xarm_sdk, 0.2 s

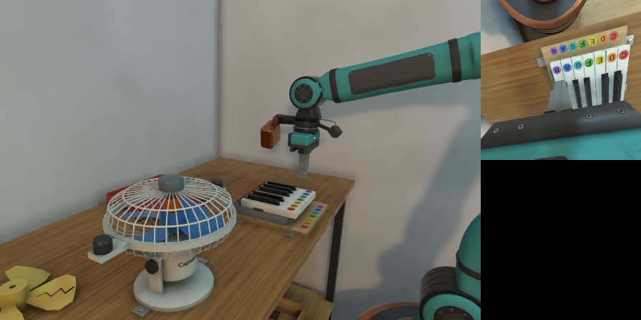R 451 -75 97, 0 0 -100, 18 98 0, 0. Camera 344 803 373, 30 -91 -27, -95 -32 2
arm.set_servo_cartesian([451.3, -74.8, 97.1, -179.8, -0.3, 169.7])
arm.set_gripper_position(0)

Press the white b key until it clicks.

arm.set_servo_cartesian([434.5, -43.0, 159.2, -179.8, -0.3, 169.7])
